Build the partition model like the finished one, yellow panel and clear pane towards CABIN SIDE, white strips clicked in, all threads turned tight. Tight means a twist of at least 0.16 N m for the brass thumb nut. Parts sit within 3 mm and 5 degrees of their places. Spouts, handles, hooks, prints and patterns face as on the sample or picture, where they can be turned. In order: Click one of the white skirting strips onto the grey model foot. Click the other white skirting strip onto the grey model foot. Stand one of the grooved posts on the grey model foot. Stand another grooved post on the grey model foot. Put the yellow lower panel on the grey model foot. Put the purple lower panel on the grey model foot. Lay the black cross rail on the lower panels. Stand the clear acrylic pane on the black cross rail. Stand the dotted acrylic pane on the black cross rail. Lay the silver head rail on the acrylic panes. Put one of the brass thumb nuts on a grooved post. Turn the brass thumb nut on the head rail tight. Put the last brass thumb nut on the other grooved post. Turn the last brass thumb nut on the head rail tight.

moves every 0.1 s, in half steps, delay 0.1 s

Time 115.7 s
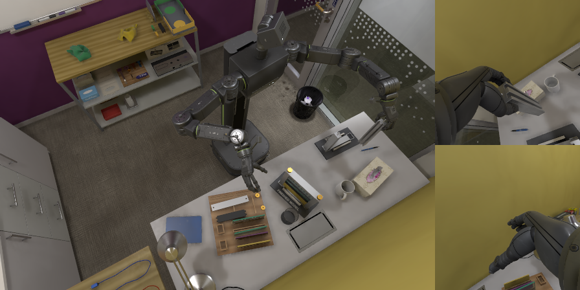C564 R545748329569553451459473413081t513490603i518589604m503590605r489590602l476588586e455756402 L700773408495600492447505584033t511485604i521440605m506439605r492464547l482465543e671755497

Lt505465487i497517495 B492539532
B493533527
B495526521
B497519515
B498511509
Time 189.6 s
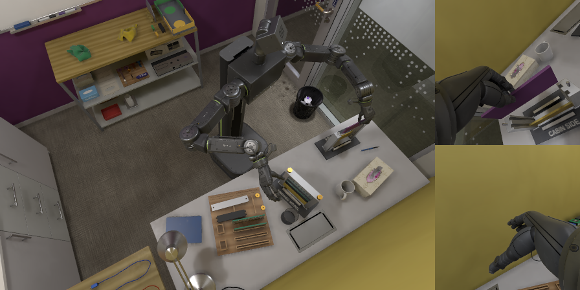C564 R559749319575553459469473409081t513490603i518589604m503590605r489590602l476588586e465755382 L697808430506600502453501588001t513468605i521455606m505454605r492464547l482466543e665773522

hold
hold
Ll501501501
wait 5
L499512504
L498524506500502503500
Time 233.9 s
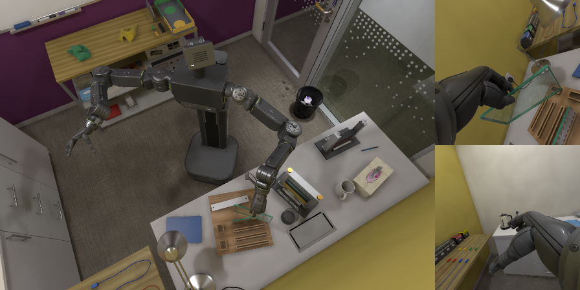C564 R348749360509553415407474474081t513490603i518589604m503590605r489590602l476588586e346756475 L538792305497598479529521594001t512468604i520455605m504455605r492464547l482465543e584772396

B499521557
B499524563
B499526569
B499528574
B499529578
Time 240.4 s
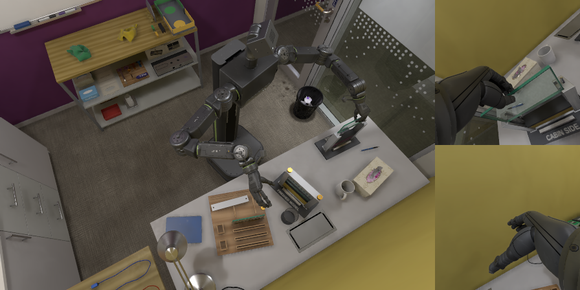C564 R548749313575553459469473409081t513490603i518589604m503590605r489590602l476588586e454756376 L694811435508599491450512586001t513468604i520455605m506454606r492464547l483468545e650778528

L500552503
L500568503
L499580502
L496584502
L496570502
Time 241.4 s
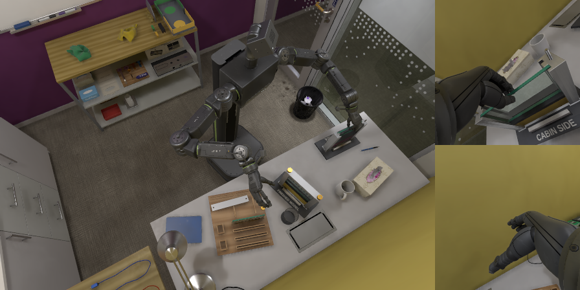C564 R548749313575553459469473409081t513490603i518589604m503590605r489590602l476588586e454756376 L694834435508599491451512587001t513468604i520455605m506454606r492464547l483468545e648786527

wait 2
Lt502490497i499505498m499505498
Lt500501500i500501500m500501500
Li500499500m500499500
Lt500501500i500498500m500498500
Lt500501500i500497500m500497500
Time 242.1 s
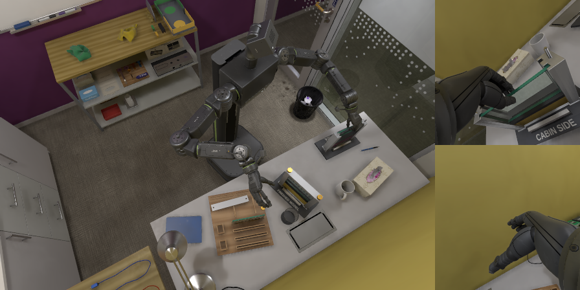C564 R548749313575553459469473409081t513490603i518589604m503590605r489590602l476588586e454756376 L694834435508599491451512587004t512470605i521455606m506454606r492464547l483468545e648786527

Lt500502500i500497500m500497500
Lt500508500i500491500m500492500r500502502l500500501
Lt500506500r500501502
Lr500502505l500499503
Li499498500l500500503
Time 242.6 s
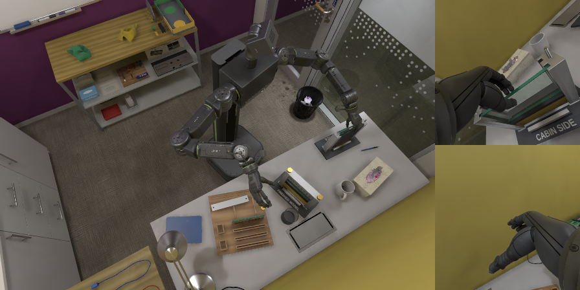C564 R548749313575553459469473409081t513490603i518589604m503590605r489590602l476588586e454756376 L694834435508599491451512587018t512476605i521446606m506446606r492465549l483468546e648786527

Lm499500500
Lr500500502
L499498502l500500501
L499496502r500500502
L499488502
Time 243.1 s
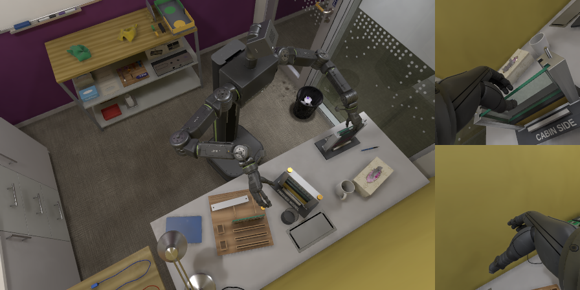C564 R548749313575553459469473409081t513490603i518589604m503590605r489590602l476588586e454756376 L694834435508599491451512587021t512477605i520444606m505444606r492466554l482468549e648786527

L499478502r500500502l500499501
L499456502
L499432502
L499410504497498497500e510464510
L499398507493492489500
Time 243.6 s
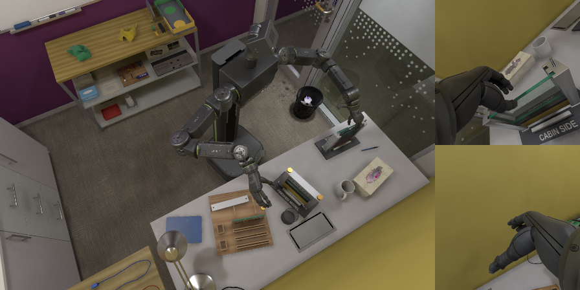C564 R548749313575553459469473409081t513490603i518589604m503590605r489590602l476588586e454756376 L694826435508599491451512586021t512477605i520444606m505444606r492466556l482467550e649784527

L501410511490488481500
L501436514485482475500
L503464513483482473500
L501484511485486477500
L501492508490490484500
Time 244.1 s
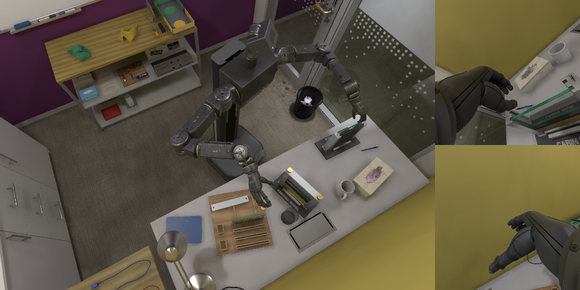C564 R548749313575553459469473409081t513490603i518589604m503590605r489590602l476588586e454755376 L695812437524596484446527579021t512477605i520444606m505444606r492466556l482467550e649779533

L499496504
L499498502497498495500
hold
hold
hold
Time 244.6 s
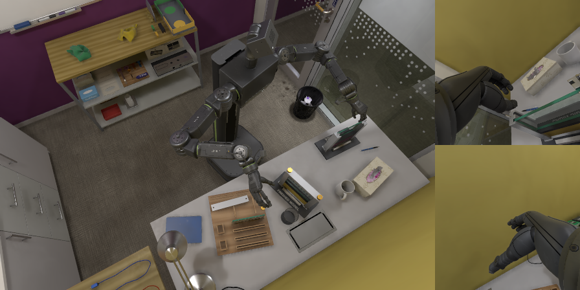C564 R548749313575553459469473409081t513490603i518589604m503590605r489590602l476588586e454755376 L695811437530594482445533577021t512477605i520444606m505444606r492466556l482467550e648779535

hold
B500495494
B499487484
B498477472
B498468461
B497460450
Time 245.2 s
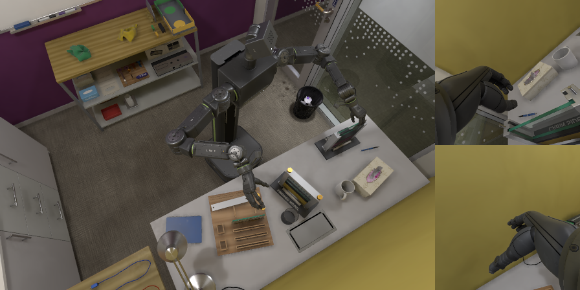C564 R538748310573553456465473410081t513490603i518589604m503590605r489590602l476588586e445755376 L690812427529594480448533579021t512477605i520444606m505444606r492466556l482467550e646779527

B495453442
B494448434
L498498506500500500500 B494443429
B493440424
B493437422
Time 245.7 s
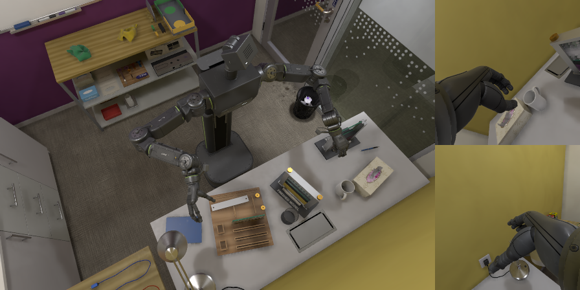C564 R476749298561553441446473420081t513490603i518589604m503590605r489590602l476588586e401755383 L651811378524594474467533589021t512477605i520444606m505444606r492466556l482467550e631779486

L496496502 B493437421
B493438422
B493440425
B494444430
B495449436
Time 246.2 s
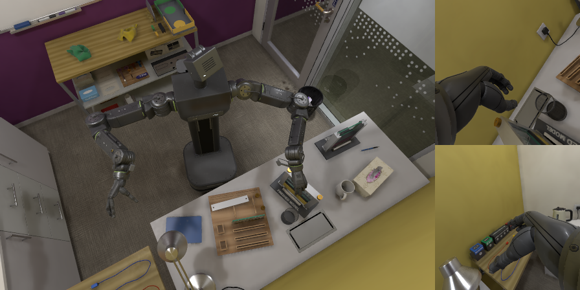C564 R395749303542553426425474439081t513490603i518589604m503590605r489590602l476588586e349755406 L586811330516594469494533594021t512477605i520444606m505444606r492466556l482467550e598779439

B495456444
B496463453
B498471464
B499480475
B499489486
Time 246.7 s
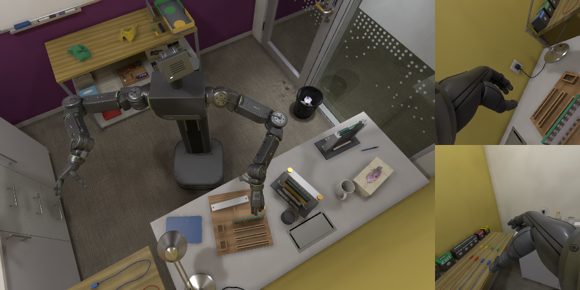C564 R343749320527553419415474455081t513490603i518589604m503590605r489590602l476588586e318755430 L536811309510594466513533594021t512477605i520444606m505444606r492466556l482467550e569779414

hold
hold
L503500503
hold
hold
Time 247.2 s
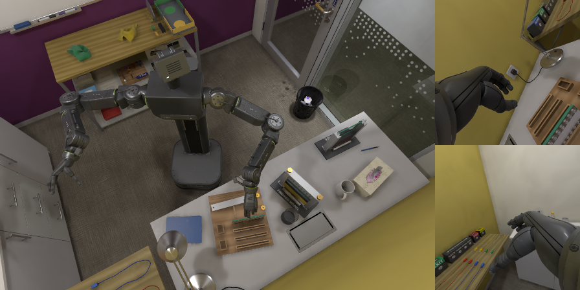C564 R339748323524553419414473457081t513490603i518589604m503590605r489590602l476588586e315755434 L530811307508594466515533593021t512477605i520444606m505444606r492466556l482467550e565779411

L500498503506496502500t500497500i500503500m500503500
L506500502512490504500t501494498i500503499m500504498r500500499
L514504501519482508500t500497500i500503500m500502500
L517508501525476510500m500501500
L520520501530474511500
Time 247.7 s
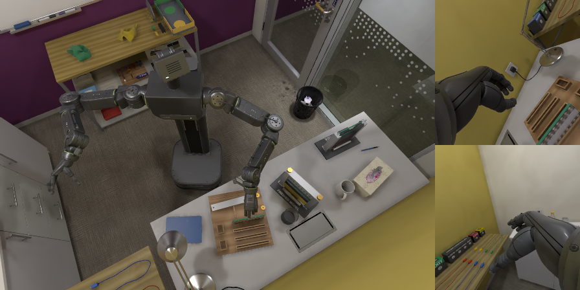C564 R338749323524553419414473457081t513490603i518589604m503590605r489590602l476588586e315755434 L530811308508595470511529595014t513473604i520447605m505447605r492466555l482467550e564779409

L518532500531472512500r500500501
L517556501530474511500
L517578501528476510500
L514600501522482508500
L509610502513488506500
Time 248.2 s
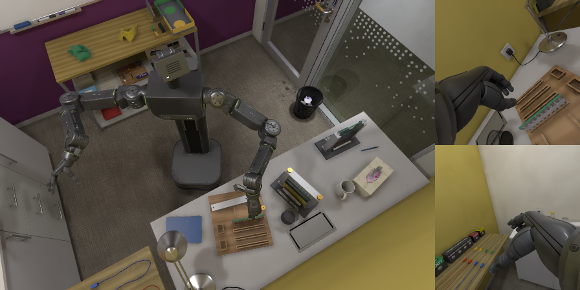C564 R338749323524553419414473457081t513490603i518589604m503590605r489590602l476588586e315755434 L534820308502600493490507599014t513474605i520448606m505448606r492466556l482467550e561782404

L505614504506492502500
L502612504
L500596503
L500576503500500500500
L500546503
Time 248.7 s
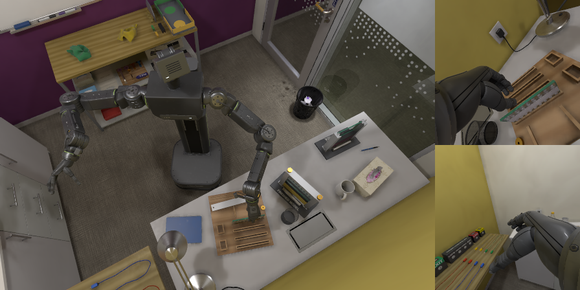C564 R338749323524553419414473457081t513490603i518589604m503590605r489590602l476588586e315755434 L535843308500600500484500599014t513474605i520448606m505448606r492466556l482467550e556791403

L500524503
hold
hold
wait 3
L502496501
hold
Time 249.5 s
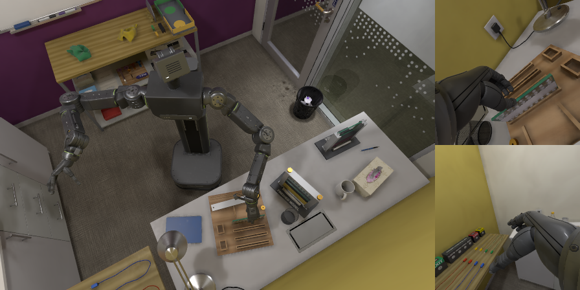C564 R338749323524553419414473457081t513490603i518589604m503590605r489590602l476588586e315755434 L536850308500600500484500599014t513474605i520448606m505448606r492466556l482467550e554793403

hold
hold
L502510501
L502524501500498500500
L500534503
L500536503
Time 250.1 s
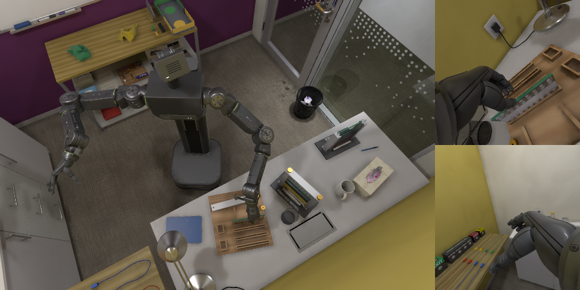C564 R338749323524553419414473457081t513490603i518589604m503590605r489590602l476588586e315755434 L536851308500600500484500599014t513474605i520448606m505448606r492466556l482467550e554794402

L500534503
L500530503
hold
hold
hold
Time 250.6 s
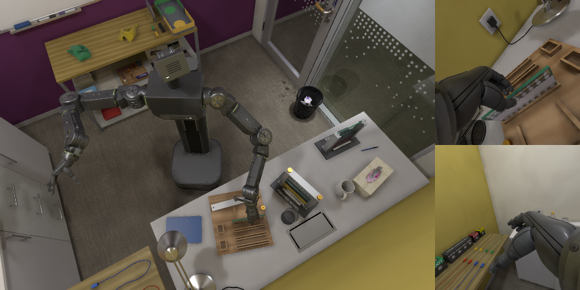C564 R338749323524553419414473457081t513490603i518589604m503590605r489590602l476588586e315755434 L536858308500600500483500599014t513474605i520448606m505448606r492466556l482467550e552797402

hold
Lt500496500i500504500m500503500
Lt500494500i500506500m500506500
Lt500494500i500506500
Lt500494500i500506500m500506500
Lt500499500i500505500m500506500
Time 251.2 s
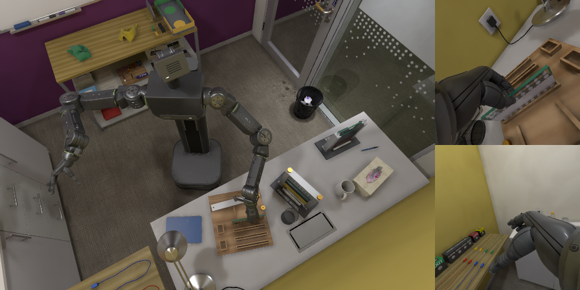C564 R338749323524553419414473457081t513490603i518589604m503590605r489590602l476588586e315755434 L536858308500600500483500599005t513469605i520452606m505452606r492466556l482467550e552797402

L500500503t501492497i499504498m500503498r500500499
Lt502483493i498507496m499505496r500500497l500500498
Lt503476490i498508496m499507495
Lt502479491i498509496m499508495l501500498
Li498510496m500509495r500500498l501500498
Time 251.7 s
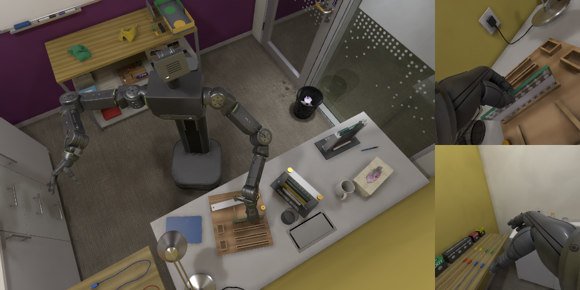C564 R338749323524553419414473457081t513490603i518589604m503590605r489590602l476588586e315755434 L536858308500600500483500599002t513468605i520454606m505454605r492466554l482467549e552797402

Lr500500498
L502490501r500500498l500500498
L500476500e507486495
L500458500r500500498l500500498
L499444502
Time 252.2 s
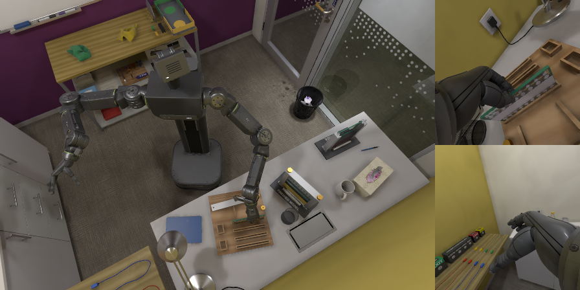C564 R338749323524553419414473457081t513490603i518589604m503590605r489590602l476588586e315755434 L536856308500600500483500599001t513467604i520454606m506454605r492466551l482467546e552796402

L500424503r500500498l500499498
L500398503
L500376503
L500362503r499499499l500499499
L500358503
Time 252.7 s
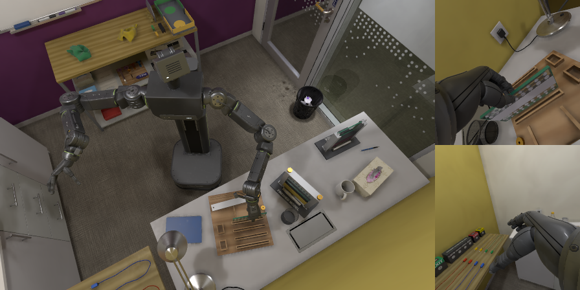C564 R338749323524553419414473457081t513490603i518589604m503590605r489590602l476588586e315755434 L536838308500600500483500598001t513467604i520454606m506454605r492466549l482466544e557789403

L500354503
L498354499500502500500
L499354492500506500500t503481492i498511496r500499499e503444474
L496364476501516498500e494434459
L494374457501528498500e483432448
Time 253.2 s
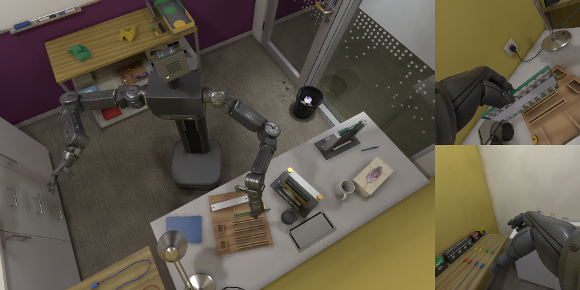C564 R338749323524553419414473457081t513490603i518589604m503590605r489590602l476588586e315755434 L536808307500600500485500599001t513467605i520454606m506454605r491465547l482465543e560780400

L491398441500536497500e471440440
L492428431498542499500e459454436
L491456436498540499500
L493478445498534499500
L493490464497524497500
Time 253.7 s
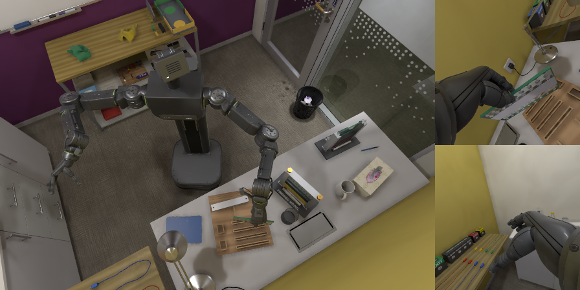C564 R338749323524553419414473457081t513490603i518589604m503590605r489590602l476588586e315755434 L534792296501600500508499600001t513467605i521455606m506454605r492465547l482465543e554768389

L497496482
hold
hold
hold
hold
hold
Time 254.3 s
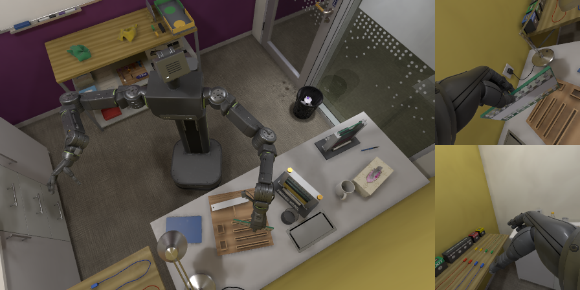C564 R338749323524553419414473457081t513490603i518589604m503590605r489590602l476588586e315755434 L534791291502600499519501598001t513467605i521455606m506454605r492465547l482465543e550767385

hold
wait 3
B500502503
B499507510
B498515522
B496523534
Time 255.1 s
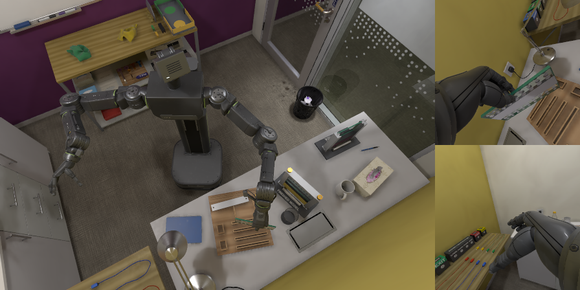C564 R340749322526553419414474456081t513490603i518589604m503590605r489590602l476588586e317755432 L536791292503600499517500598001t513467605i521455606m506454605r492465547l482465543e552767386

B495531545
B493537554
Lt503480492i496511495r500499500 B492542562
B491546569
B490550574
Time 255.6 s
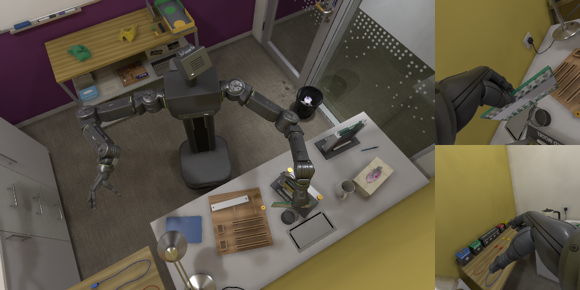C564 R390749307541553426425473439081t513490603i518589604m503590605r489590602l476588586e340755413 L588791317502600500497500600001t513467605i520454606m506454605r492464547l482465543e581767409

B489552577
B489553578
B489553579
B490552577
L496496505 B490549572
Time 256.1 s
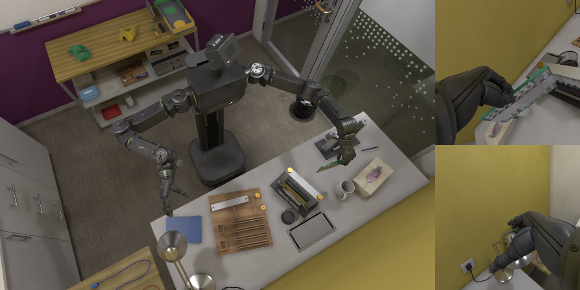C564 R464749304561553441445473421081t513490603i518589604m503590605r489590602l476588586e385755392 L651791371502600500469500595001t513467605i519454606m506454605r492464547l482465543e617767456

B491545566
B492540559
B494534551
B495527541
B497520530
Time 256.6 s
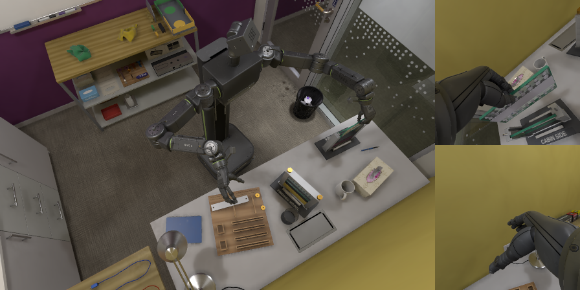C564 R520748318572553455464473410081t513490603i518589604m503590605r489590602l476588586e425755385 L687791424502600500448501586001t513467605i519454606m506454605r492464547l482465543e636767502

B498512518
hold
hold
L494496498 B500500500
L504498498498506499500
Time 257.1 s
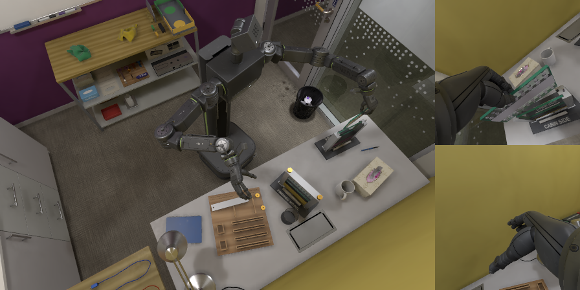C564 R529749321574553459468474409081t513490603i518589604m503590605r489590602l476588586e436755384 L692791435502600501445501583001t513467605i519454606m506454605r492464547l482465543e638767513

L516504500497512500500
L525518495494520501500
L526534490493524499500
L519546490494518501500
L508548494497510500500
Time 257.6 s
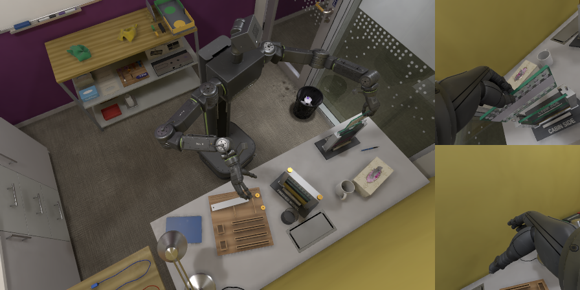C564 R530749321574553459469473409081t513490603i518589604m503590605r489590602l476588586e436755384 L696795434502600498454503589001t513467605i519454606m506454605r492464547l482465543e638768511

L501534498
hold
hold
hold
hold
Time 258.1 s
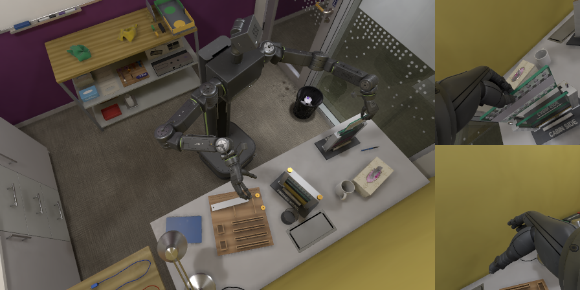C564 R530749321574553459469473409081t513490603i518589604m503590605r489590602l476588586e436755384 L697800433502600497457503590001t513467605i519454606m506454605r492464547l482465543e638771509

hold
hold
L497496503
hold
L497496503t502481492i499511495m498509496
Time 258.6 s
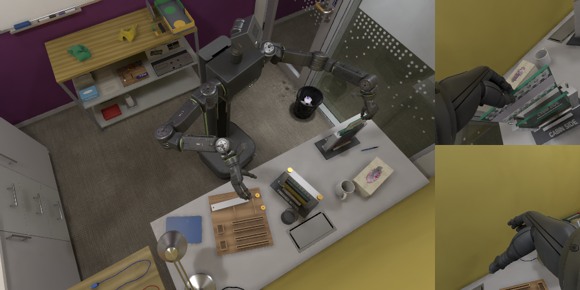C564 R530749321574553459469473409081t513490603i518589604m503590605r489590602l476588586e436755384 L697800433502600497457503590001t513467605i519454606m506454605r492464547l482465543e638771509

hold
hold
Ll501501501
hold
hold
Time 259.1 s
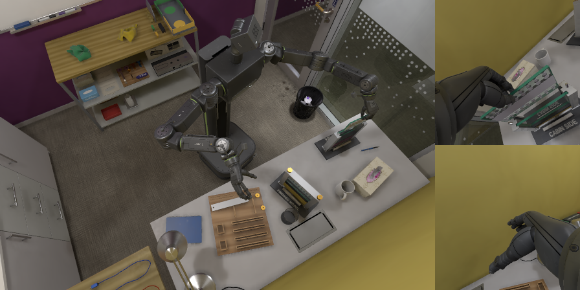C564 R530749321574553459469473409081t513490603i518589604m503590605r489590602l476588586e436755384 L697800433502600497457503590001t512467605i520454605m504454605r492464547l482466543e638771509

Ll501501501
hold
Ll501501501
hold
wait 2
L492496494501500496500
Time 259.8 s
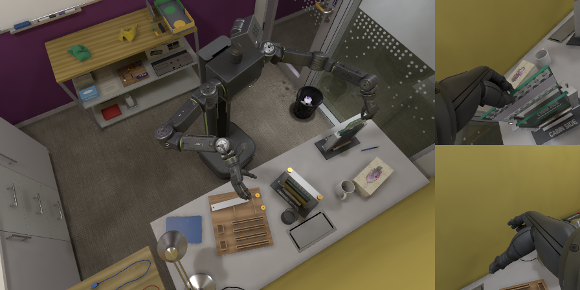C564 R530749321574553459469473409081t513490603i518589604m503590605r489590602l476588586e436755384 L697800433502600497457503590001t512467605i520454605m504454605r492464548l483467544e638771509

L487494487501500493500
L486496486501500493500
hold
L493500496501498496500
hold
